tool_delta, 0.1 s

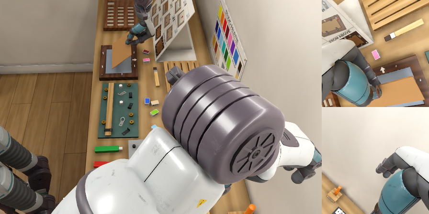R 163 447 233, 0 100 0, 94 0 34, 119, tips 21 -14 152, 30 130 154, 6 130 155. L -96 863 1082, -66 75 -5, -70 -64 -33, 0, tips 21 -49 152, 25 -65 155, 9 -55 79. Base. Camera 988, 3 76 64, 100 -4 0

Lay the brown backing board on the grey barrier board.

R500500500500500500500 L493508519499499500500t505471487i506531485m500501501 B500500500
